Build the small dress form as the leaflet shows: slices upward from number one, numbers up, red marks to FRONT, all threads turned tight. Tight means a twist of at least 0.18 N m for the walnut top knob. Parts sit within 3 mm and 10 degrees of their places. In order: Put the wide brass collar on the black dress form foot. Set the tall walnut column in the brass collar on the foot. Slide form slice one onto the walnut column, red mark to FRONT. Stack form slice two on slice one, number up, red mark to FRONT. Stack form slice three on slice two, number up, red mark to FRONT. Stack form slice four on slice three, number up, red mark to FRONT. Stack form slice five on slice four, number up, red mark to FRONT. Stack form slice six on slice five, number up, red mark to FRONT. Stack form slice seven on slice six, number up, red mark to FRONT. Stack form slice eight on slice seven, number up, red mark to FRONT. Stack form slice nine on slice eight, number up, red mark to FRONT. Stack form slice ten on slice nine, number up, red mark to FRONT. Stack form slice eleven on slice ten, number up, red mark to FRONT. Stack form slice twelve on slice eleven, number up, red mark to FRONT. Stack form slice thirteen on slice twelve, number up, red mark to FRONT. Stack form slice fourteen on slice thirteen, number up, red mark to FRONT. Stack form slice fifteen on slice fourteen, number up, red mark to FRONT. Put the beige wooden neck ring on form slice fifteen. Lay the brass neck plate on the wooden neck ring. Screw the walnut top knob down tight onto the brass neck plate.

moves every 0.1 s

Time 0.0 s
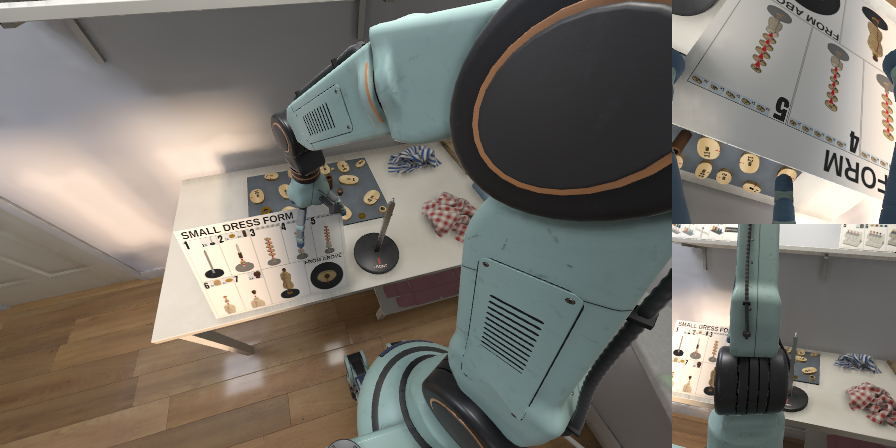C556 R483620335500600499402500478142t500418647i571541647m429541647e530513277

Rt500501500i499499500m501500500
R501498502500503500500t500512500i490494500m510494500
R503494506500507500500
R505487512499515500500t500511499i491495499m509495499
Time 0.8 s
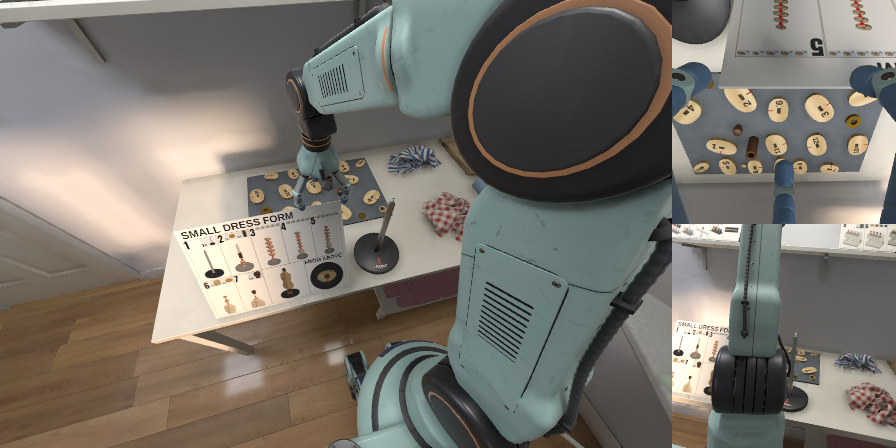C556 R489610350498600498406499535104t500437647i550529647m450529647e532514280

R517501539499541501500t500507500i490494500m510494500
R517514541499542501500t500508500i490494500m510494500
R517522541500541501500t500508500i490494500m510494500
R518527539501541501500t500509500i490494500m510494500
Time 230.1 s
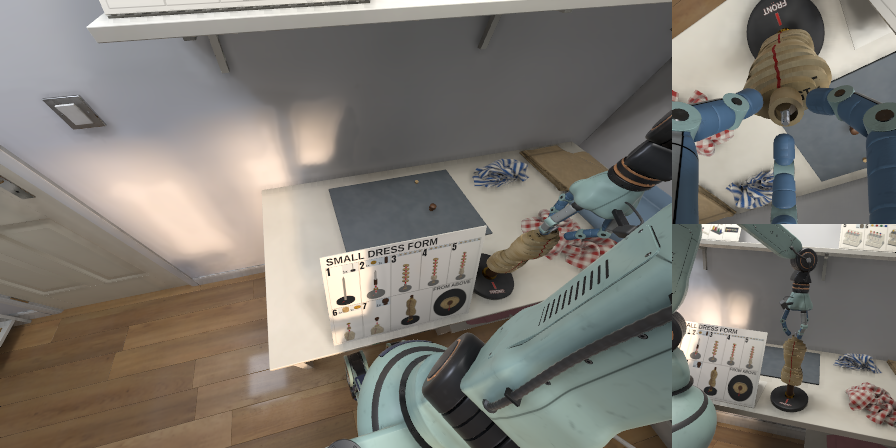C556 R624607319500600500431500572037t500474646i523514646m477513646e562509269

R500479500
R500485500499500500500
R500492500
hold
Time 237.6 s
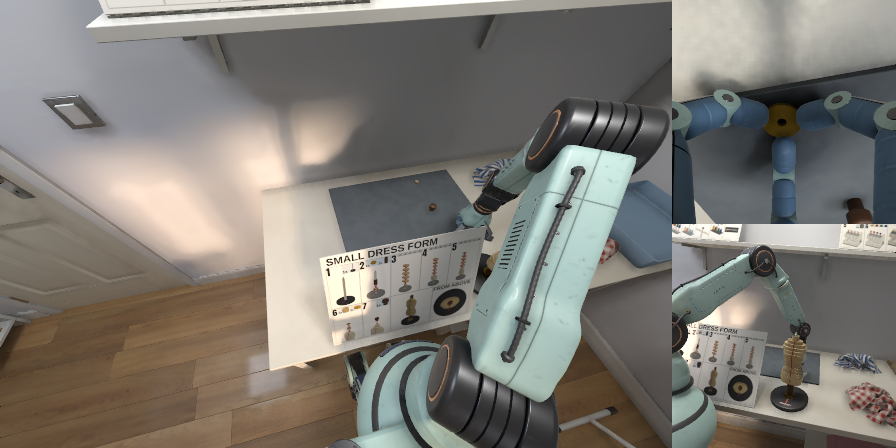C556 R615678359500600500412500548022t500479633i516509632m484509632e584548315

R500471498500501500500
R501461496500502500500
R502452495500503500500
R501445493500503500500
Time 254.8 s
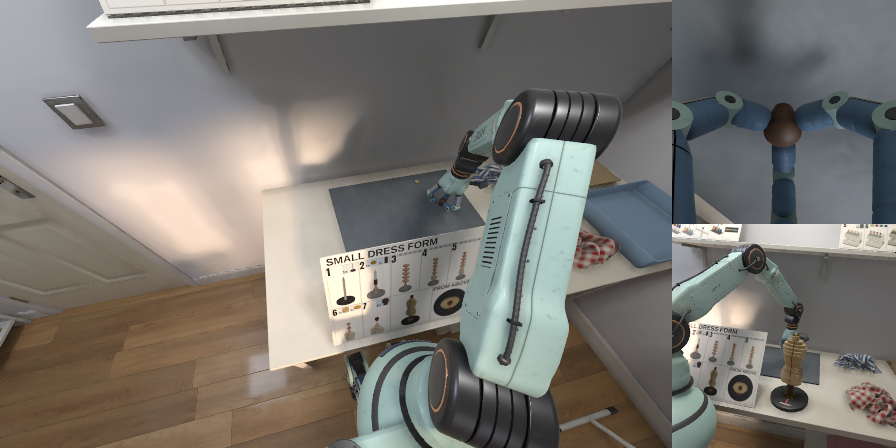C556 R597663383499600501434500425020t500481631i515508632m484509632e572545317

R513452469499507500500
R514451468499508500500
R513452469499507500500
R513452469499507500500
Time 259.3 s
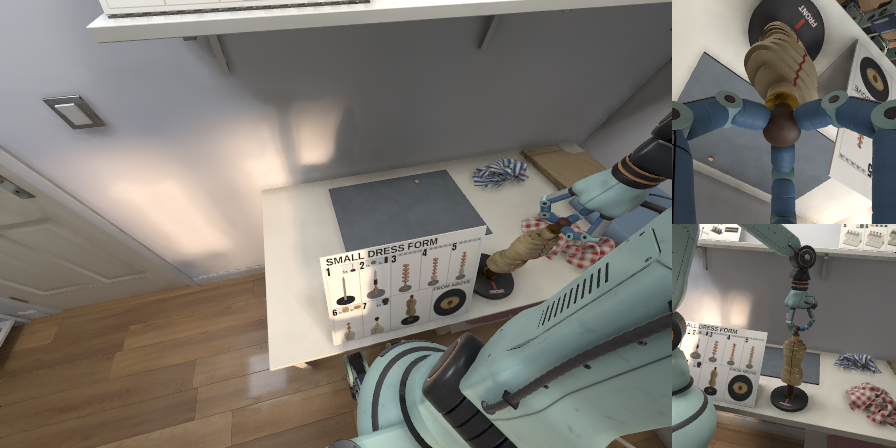C556 R624606319501600501407501463020t500481632i516507632m484508631e561509268

hold
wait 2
R500500500500511500500
R500500500500524500500
R500500500500538500500
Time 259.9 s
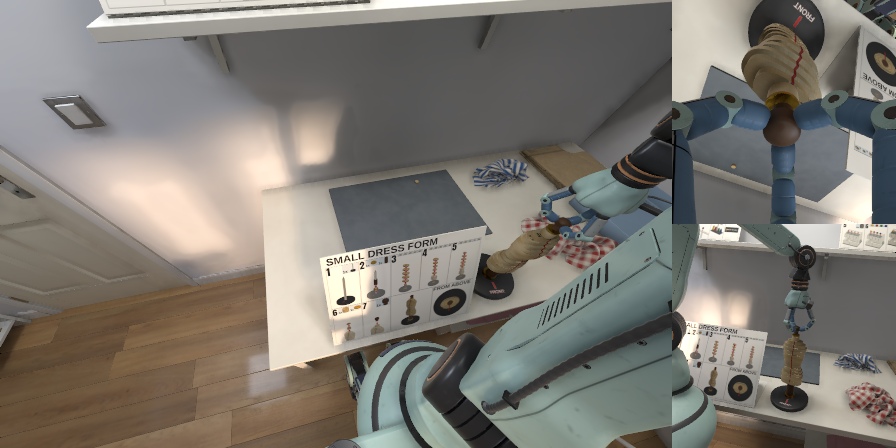C556 R624606319501600501402501480020t500481632i516507632m484508631e561509268

R500500500500548500500
R500500500500554500500
R500500500500555501500
R500500500501555501500
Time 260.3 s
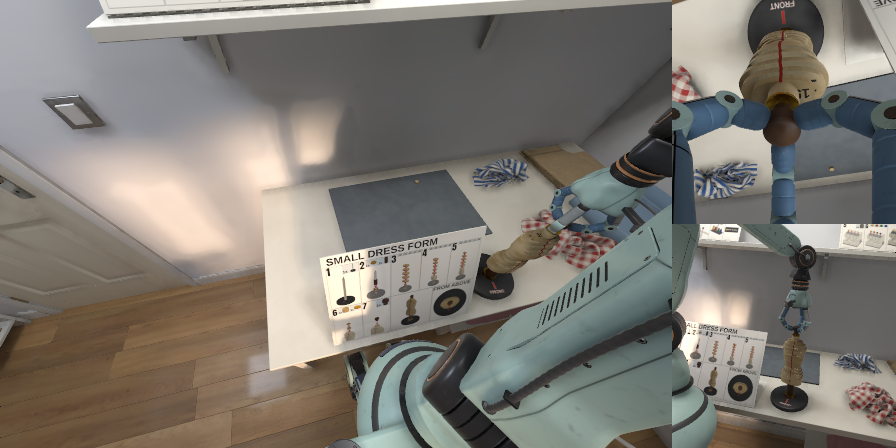C556 R624606319501600500421501562020t500481632i516507632m484508632e561509268

R501500499501554501500
R500500499500554501500
R500500499500555501500
R500500499501555500500
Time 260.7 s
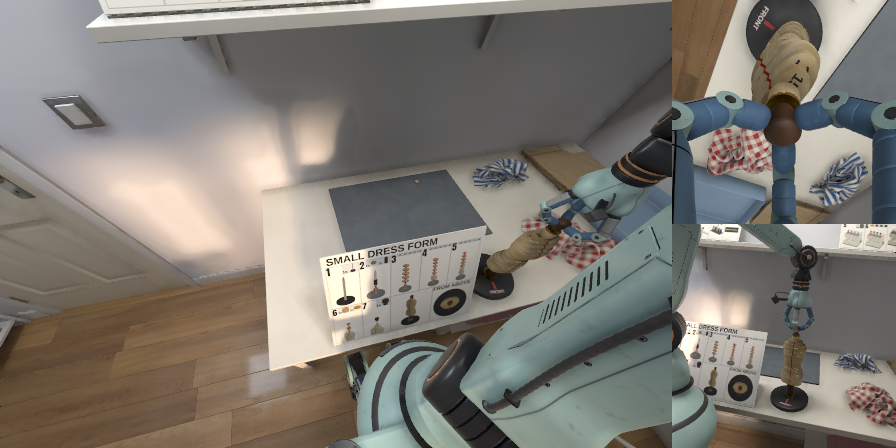C556 R624606319500600500490500599020t500481632i516508632m484509632e562509268

R500500499501555500500
R500500499500555500500
R500500499500555500500
R500500499501555500500
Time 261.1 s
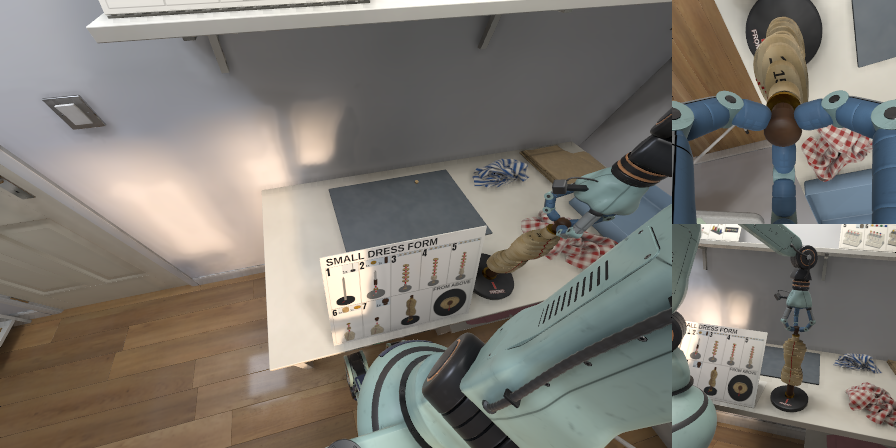C556 R624606319500600500566500575020t500481632i516508632m485509632e562509269

R500500499501555500500
R500500499501554500500
R500500499501554500500
R500500499501554500500t500505497i492496495m506494495
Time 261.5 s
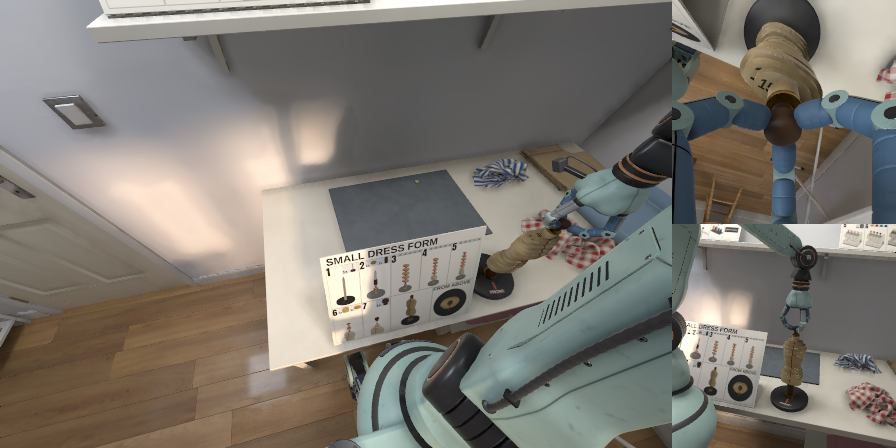C556 R624606319500600500600500503020t500481632i516508632m485509632e562509268

R500500499501555500500
R499500499501554500500
R499500499500554500500
R499500499500555501500
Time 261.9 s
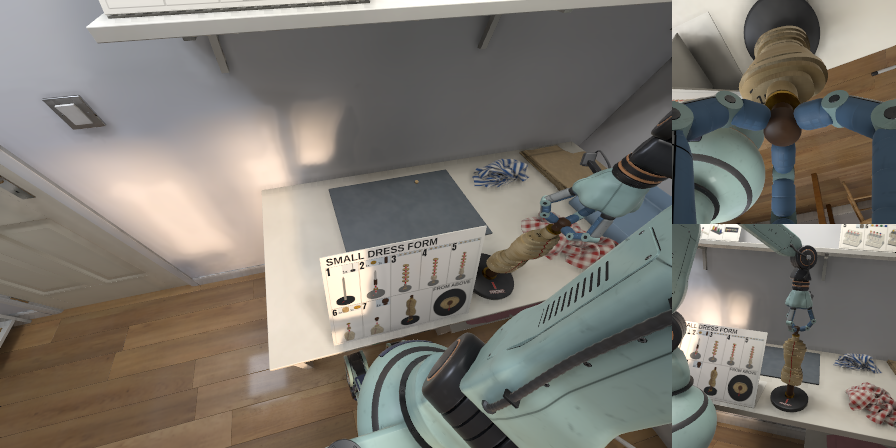C556 R624606319500600500570500429020t500481632i516508632m485508631e562509268

R499500499501555500500
R499500499501554500500
R499500499500554500500
R499500500500554500500
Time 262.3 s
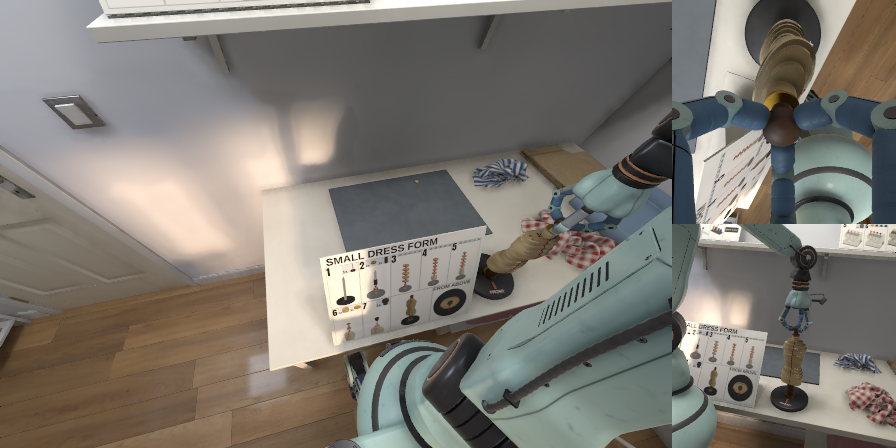C556 R624606319500600500497500400020t500480632i516507632m484508631e562509268

R499500500501552500500t500504497i494498496m505496497
R499500500501544500500t500501499i498499499m502499499
R500499500500532500500t500499500i501500500m499501500
R500499500500517500500t500497500i503502500m497502500
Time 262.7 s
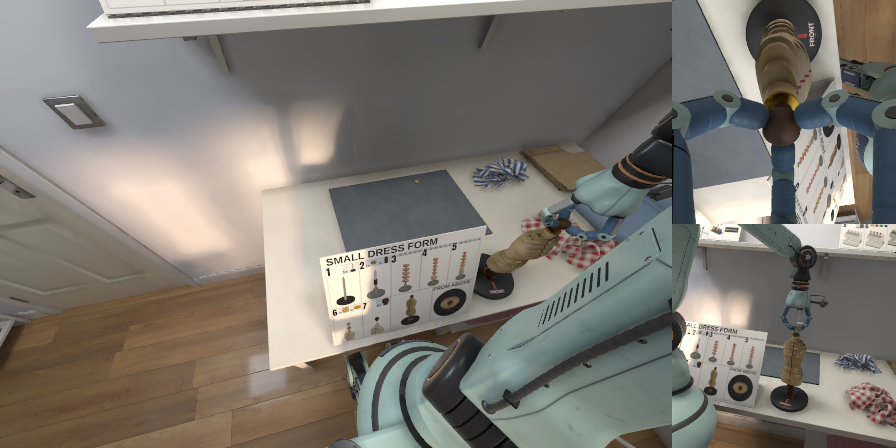C556 R624606319500600500443500418023t500479632i517507632m484509632e561509268

R500500500t500496500i503502500m496502500
Rm497501500
Rt500499500i503502500m498501500
R500500500500498500500i502502500m499501500
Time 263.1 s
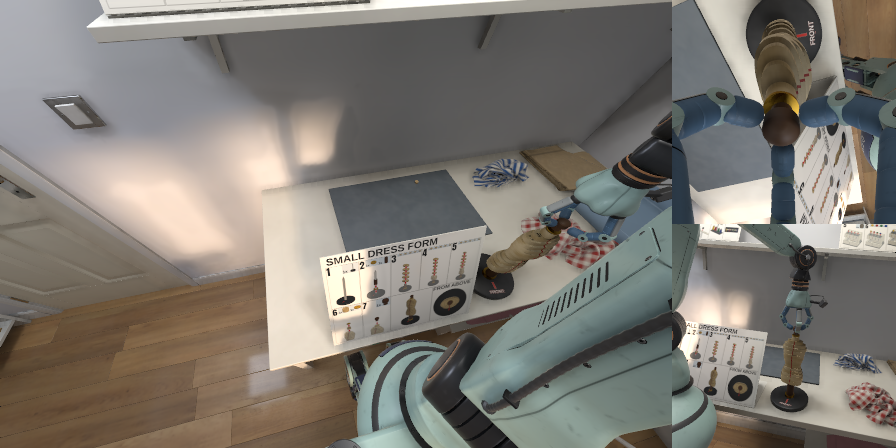C556 R624606319500600500442500419030t500476632i520510632m480510632e561509268

R500500500500489500500m499501501
R500500500499477500500i501502501m499501501
R500500500499462500500t500500501
R501500500500451500500
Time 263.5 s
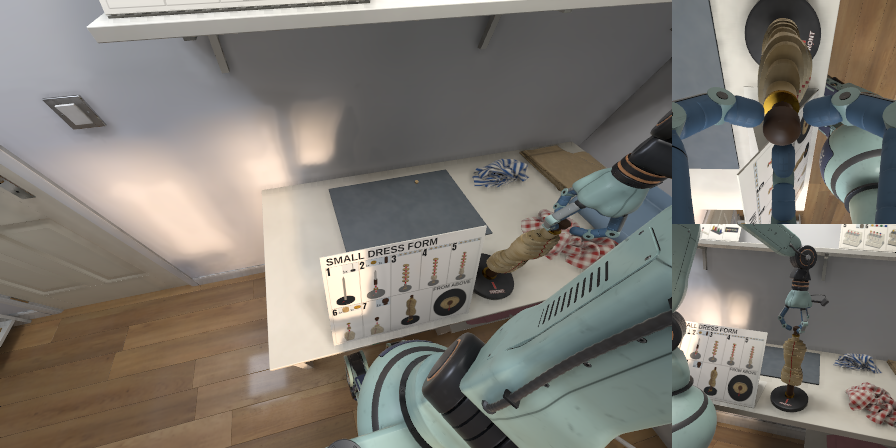C556 R624606319500600500481500402031t500476632i521512633m480511632e562509268

R501500500500447500500
R500500500500446500500m500501500
R500500500500446500500
R500500500500446500500
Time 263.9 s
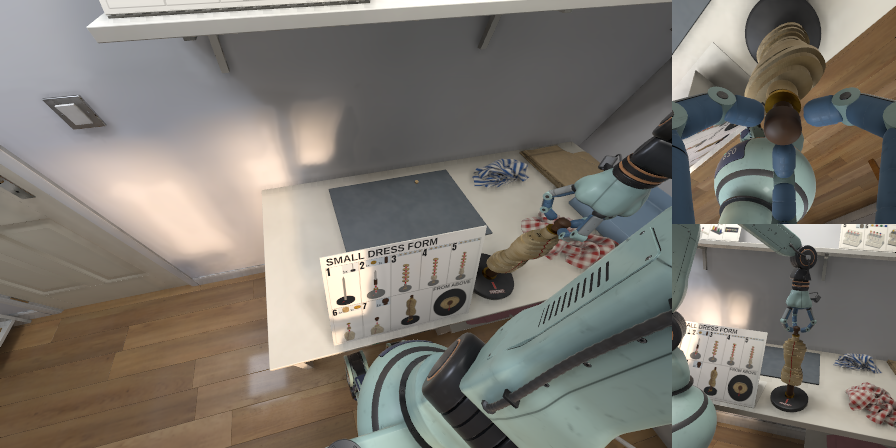C556 R624606319500600500559500419032t500476633i521512633m480512633e562509268

R500500500499445500500
R501500500499446499500
R501500501500446500500
R500500501500446500500
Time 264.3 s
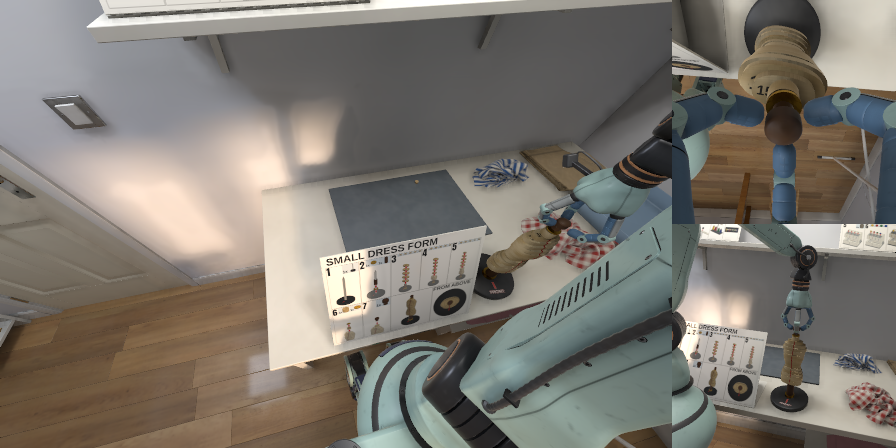C556 R624606319500600500599500487032t500476633i521512633m480512633e562509268

R500500500500447500500
R499500500499445500500
R499500500499446500500
R500500501499445500500
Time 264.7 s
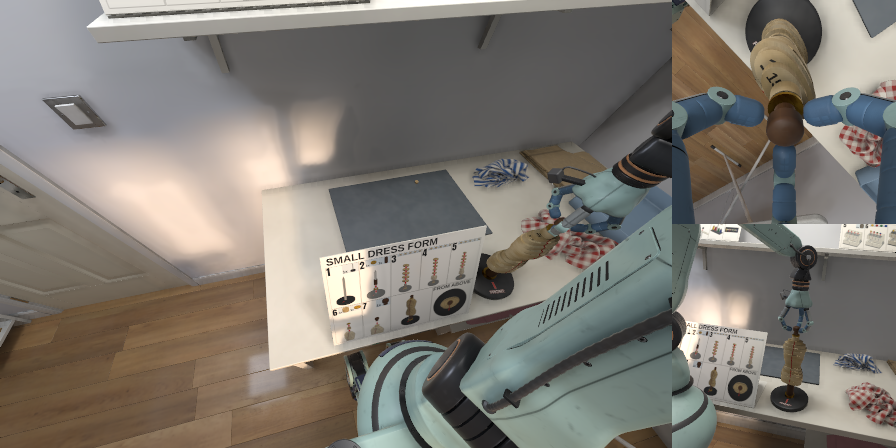C556 R624606319500600500577500564032t500476633i521512633m480512633e562509268

R500500501500446500500
R500500500500446500500
R500500499499446500500
R499500500499446500500
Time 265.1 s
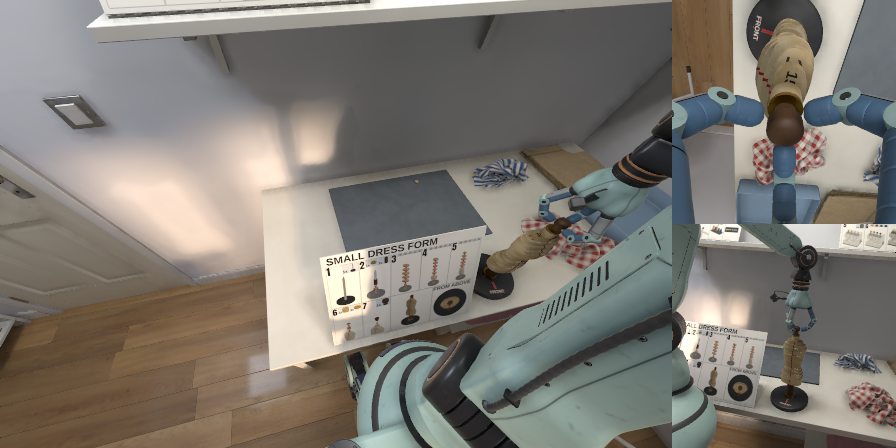C556 R624606319500600500516500599032t500476633i521512633m480512633e562509269

R499500501500447500500
R500500500500446500500
R500500499500446500500
R500500499499446500500
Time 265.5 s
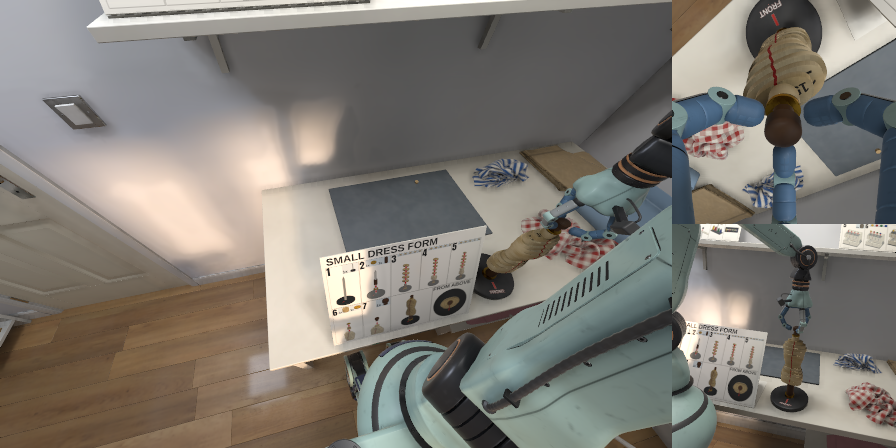C556 R624606319499600500439500580032t500476633i521512633m480512633e562509268

R500500500499446499500
R499500500500445499500
R499500500500445500500
R500500499499448500500t500506500i494497500m505497500
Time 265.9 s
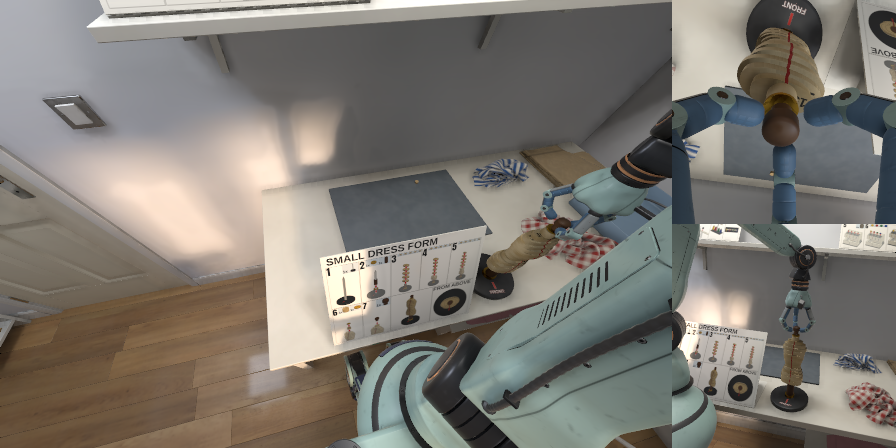C556 R624606319500600500401500510032t500476633i521512633m480512633e561509268

R501500500499457500500t500512500i489494500m510494500
R500500500500468500500t500512500m510494500
R500500500500483500500t500499498i499500498m500499498
Rt500501495i498498494m503497494
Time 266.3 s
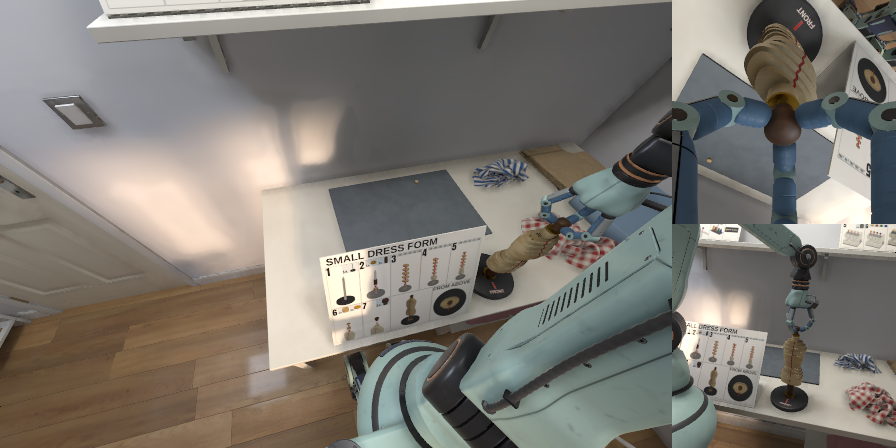C556 R624606319500600500407500462022t500480634i515509634m483510634e561509268

Rt500504493i494496492m507495491
Rt500505496i494497495m507496495
R500499500500502500500t500507497i493496497m508496496
R499499500500512500500
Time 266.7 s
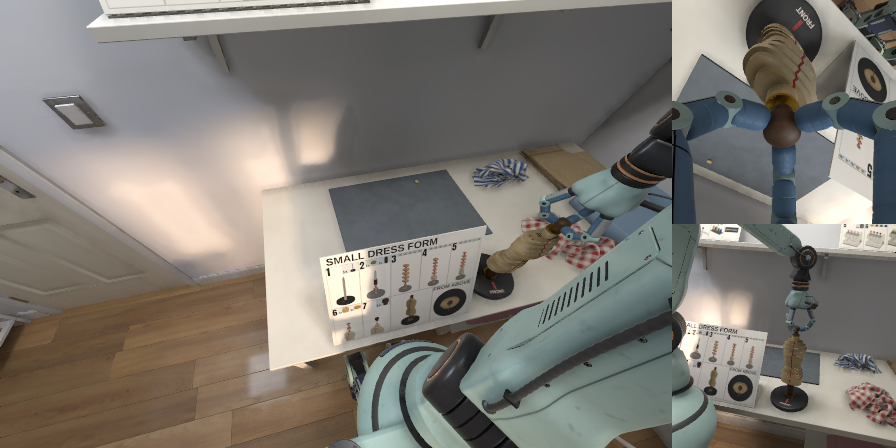C556 R624606319500600500407500463021t500481632i515508631m484509631e562509268

R499499500501525500500
R500500500501540500500t500505497i494498497m506496496
R500500500500552500500i495498498m505496497
R500500500500558500500
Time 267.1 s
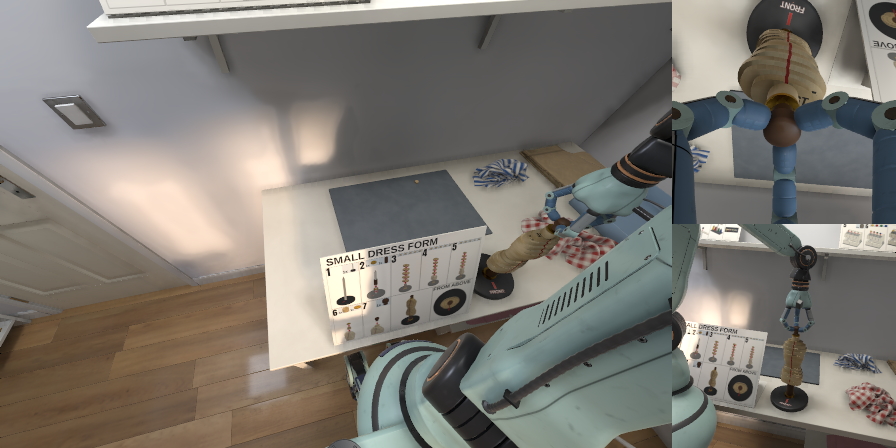C556 R624606319500600500404500529020t500481632i515508632m484510632e562509268

R500500500501560500500i494498497m506495496
R500500500501559500500t500506497i493497497m507495496
R500500500500558500500i493497496m507494495
R500500500500558500500
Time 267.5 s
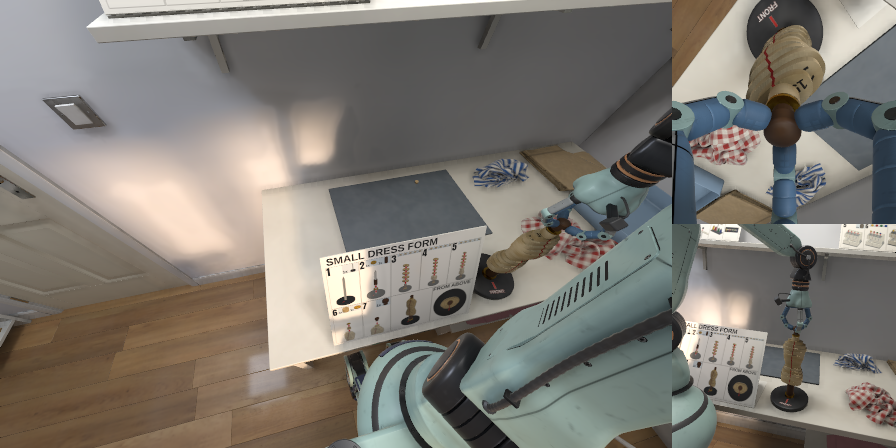C556 R624606319500600499461501592020t500481632i515508632m484510632e562509269

R500500500501558500500m508494495
R501500499501560500500
R501500499501558500500
R501500499501559500500
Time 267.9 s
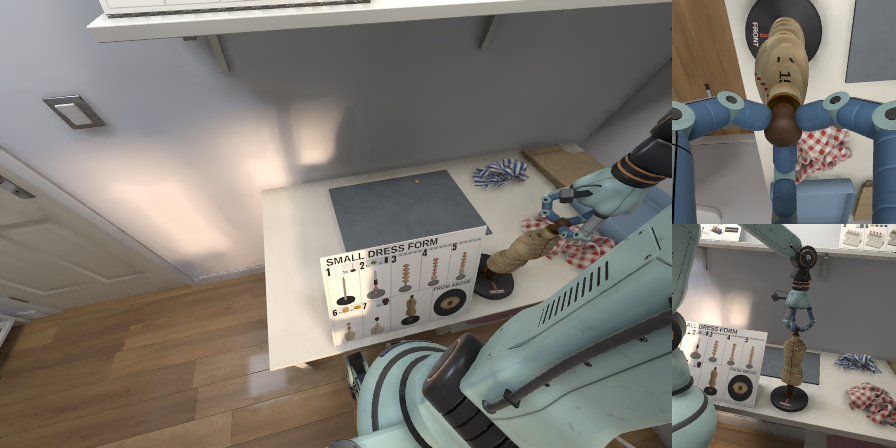C556 R624606319500600500547500588020t500482632i515509632m485510632e562509268

R501500499501558500500
R500500499500558501500
R500500499500558501500
R500500499501559500500
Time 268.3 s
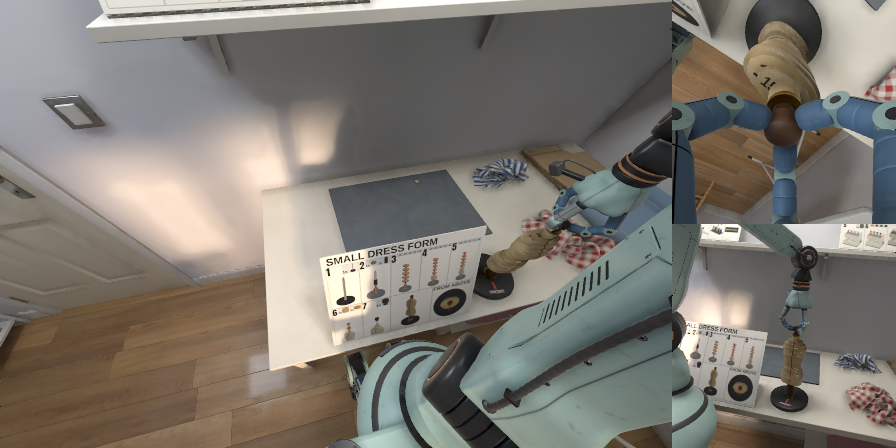C556 R624606319500600500598501521020t500482632i516508632m485510632e562509269

R500500498501558500500
R500500498501559500500
R500500499500560500500
R499500499500559500500
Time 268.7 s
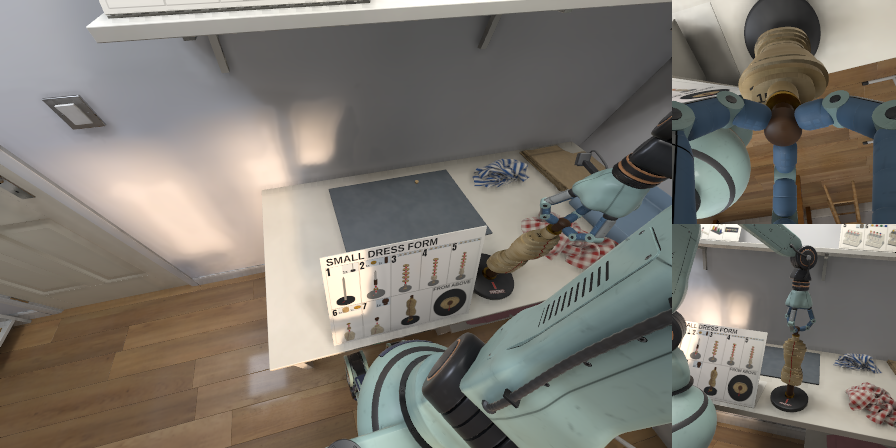C556 R624606319500600500578500437020t500481632i516508632m485510632e562509268

R499500499501559500500m506493495
R499500499501558500500
R499500499501559500500
R499500499500558500500
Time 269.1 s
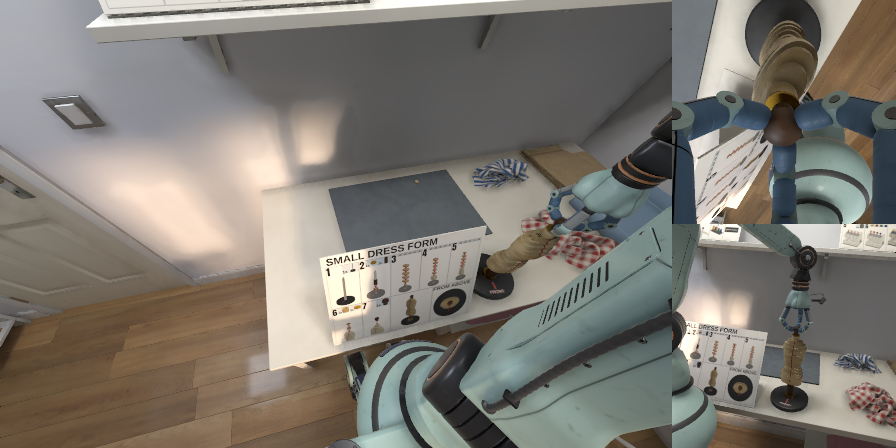C556 R624606319500600500513500401020t500481632i516508632m485509632e561509268

R499500499500557500500t500505497i494498497m505495496
R499500500501547500500t500502499i498499499m502499499
R499500500501533500500t500499500i501501500m499501500
R500500499500518500500t500497500i503502500m497502500
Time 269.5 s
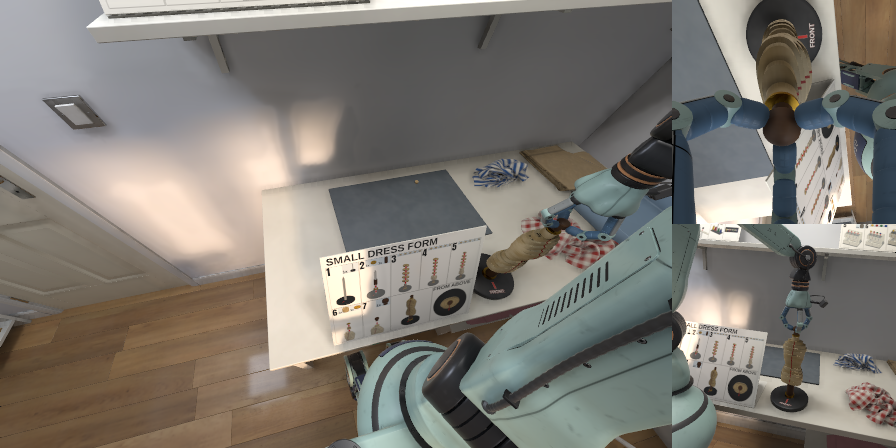C556 R624606319500600500447500415022t500480633i516508632m484510632e561509268

R500500500500506500500t500496500i504503500m496502500
R500500500500501500500
hold
R500500500500498500500i501501500m498501500
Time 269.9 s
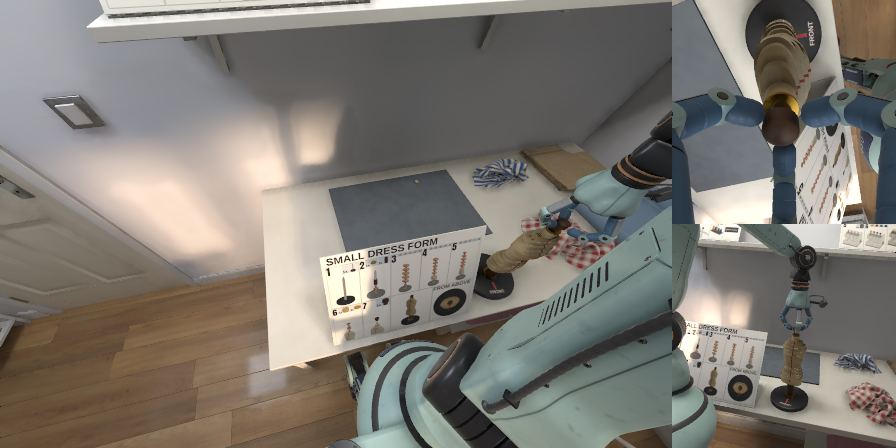C556 R624606319500600500442500419030t500476633i520510632m481511632e561509268

R500500500500487500500
R500500500500475500500i501501501
R500500500500460500500
R501500500499448500500
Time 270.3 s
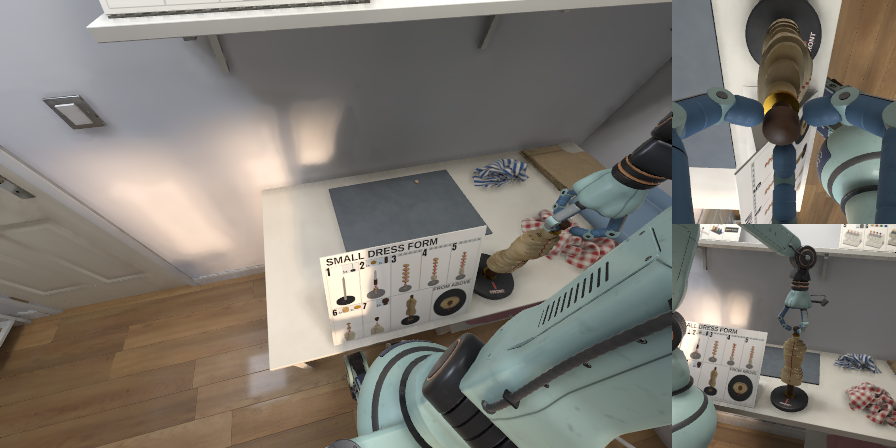C556 R624606319500600500485500401032t500476633i521511633m480512632e561509268

R501500500499443500500i500501500
R500500500500441500500
R500500500500441500500
R500500500500441500500
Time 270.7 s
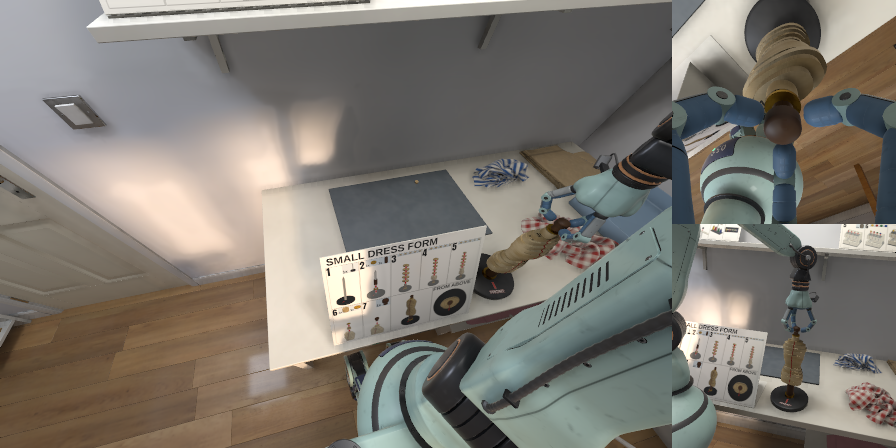C556 R624606319500600500566500425032t500476633i521512633m480512632e562509268

R501500501499441500500
R501500501499441500500
R500500501500441500500
R499500500500441500500
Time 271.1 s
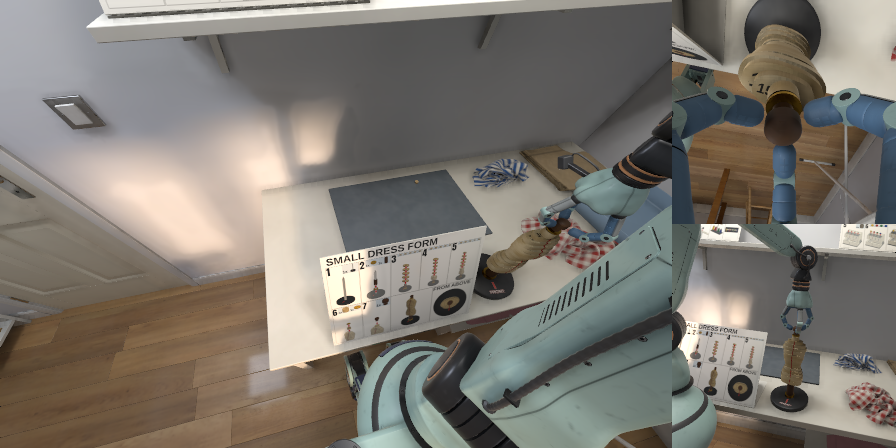C556 R624606319500600500600500492032t500476633i521512633m480512632e562509268

R499500500500441500500
R500500500499441500500
R500500500499441500500
R500500501500441500500
